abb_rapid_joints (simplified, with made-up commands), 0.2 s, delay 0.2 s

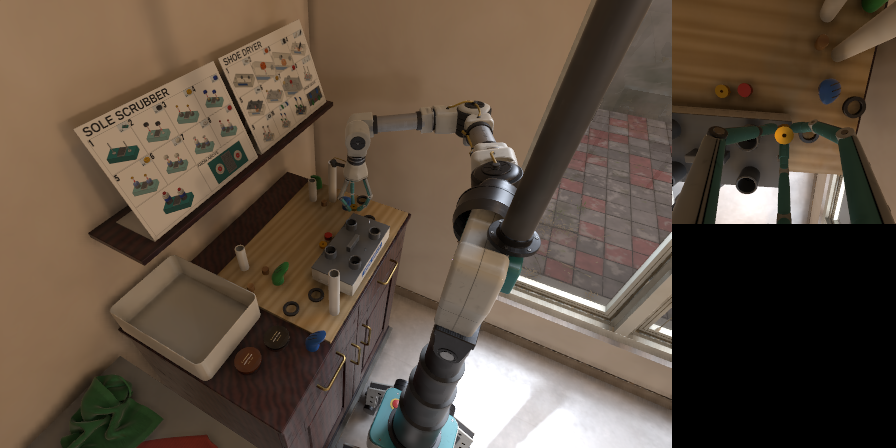R joints 74 75 -81 102 -96 84 -36, 453 -385 119, 1 0 -100, -46 -89 0, 22, tips 0 -17 198, 16 9 198, -15 9 198. Torso joints 496. Base. Camera 44 551 1019, 33 -64 -69, -89 -46 0
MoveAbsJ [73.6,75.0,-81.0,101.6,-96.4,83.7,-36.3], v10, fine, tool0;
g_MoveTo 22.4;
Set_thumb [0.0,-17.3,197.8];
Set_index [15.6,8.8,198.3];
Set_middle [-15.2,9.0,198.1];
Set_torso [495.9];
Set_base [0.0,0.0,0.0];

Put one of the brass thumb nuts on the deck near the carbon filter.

MoveAbsJ [71.4,82.5,-80.7,112.5,-96.0,82.3,-39.6], v300, fine, tool0;
g_MoveTo 7.9;
Set_thumb [0.0,-0.1,191.9];
Set_index [-10.4,-4.2,187.3];
Set_middle [9.0,-5.7,187.2];
Set_base [-0.1,0.0,0.0];
